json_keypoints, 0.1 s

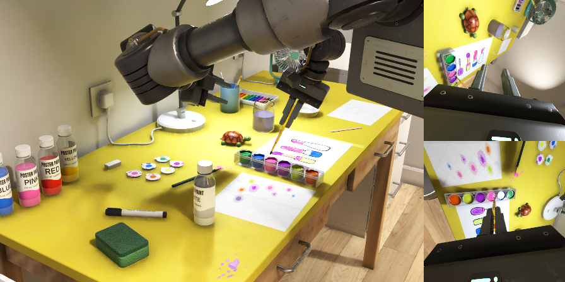R 465 -20 138, 30 19 -94, 79 51 35, 5. L 626 54 178, 5 -88 -46, 27 -44 86, 33. Camera -398 806 591, 75 -53 -40, -57 -82 1
{"right": {"points": [429.2, -42.2, 250.1, 454.7, -26.1, 133.2, 474.8, -13.2, 142.1]}, "left": {"points": [619.7, 160.0, 233.8, 632.6, 42.4, 200.7, 618.6, 65.5, 155.3]}}

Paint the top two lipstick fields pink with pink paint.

{"right": {"points": [446.8, -72.8, 248.1, 474.7, -56.4, 132.1, 491.1, -46.4, 139.3]}, "left": {"points": [619.4, 160.0, 233.9, 632.4, 42.4, 200.8, 618.4, 65.5, 155.4]}}
